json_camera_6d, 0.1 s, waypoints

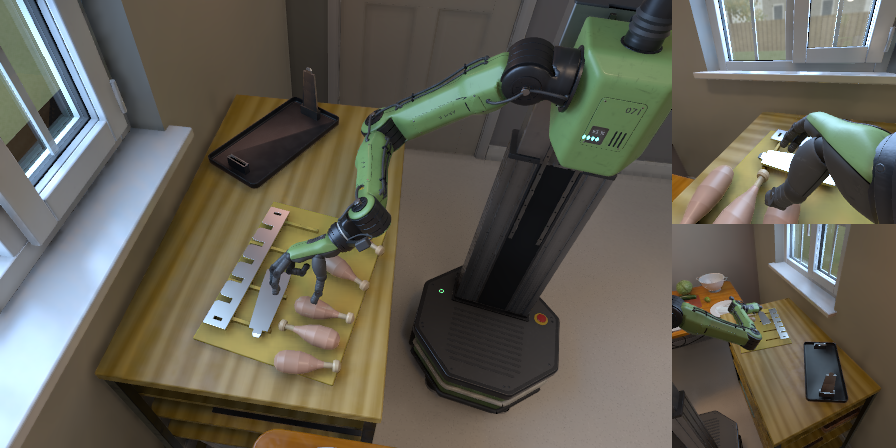R -84 142 964, -26 93 25, -96 -27 0, 66, tips 15 6 125, 23 87 125, 6 87 126, -10 40 66. Base. Camera 913, 1 -65 -76
{"arm": {"position": [-0.084, 0.142, 0.964], "rotation": [-0.071, 0.243, -0.967, -0.964, -0.267, 0.003], "gripper": 0.066, "thumb": [0.015, 0.006, 0.125], "index": [0.023, 0.087, 0.125], "middle": [0.006, 0.087, 0.126], "ring": [-0.010, 0.040, 0.066]}, "base": [0.000, 0.000, 0.000]}

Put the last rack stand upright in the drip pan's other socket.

{"arm": {"position": [-0.106, 0.142, 0.964], "rotation": [-0.089, 0.293, -0.952, -0.958, -0.288, 0.001], "gripper": 0.060, "thumb": [0.015, 0.008, 0.125], "index": [0.023, 0.084, 0.125], "middle": [0.006, 0.084, 0.126], "ring": [-0.010, 0.040, 0.066]}, "base": [0.001, 0.000, 0.000]}
